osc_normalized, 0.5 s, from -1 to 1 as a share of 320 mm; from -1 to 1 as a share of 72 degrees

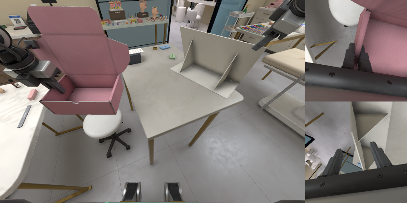R 556 -414 290, 55 -13 -83, -60 63 -50, 60. L 419 361 158, 21 0 -98, 0 -100 0, 9. Base. Head 0 49. Camera 118 0 434, 66 0 -75, 0 -100 0

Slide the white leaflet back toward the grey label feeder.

[0.078, -0.013, -0.113, 0.000, -0.001, -0.007, -0.10, 0.000, 0.000, 0.000, 0.000, 0.000, 0.000, 0.99, 0.000, 0.000, 0.000, 0.000, 0.000]
